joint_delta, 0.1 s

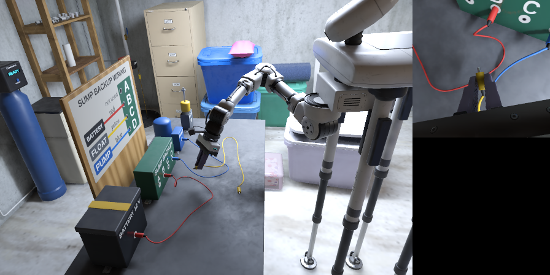R joints 66 107 -90 126 87 -57 38, 716 34 83, 42 21 -88, 46 -89 0, 12. Torso joints 598. Base. Camera 618 986 776, 5 -86 -51, -100 -2 -7

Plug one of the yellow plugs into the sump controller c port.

R453504480465429445703488 B500500500
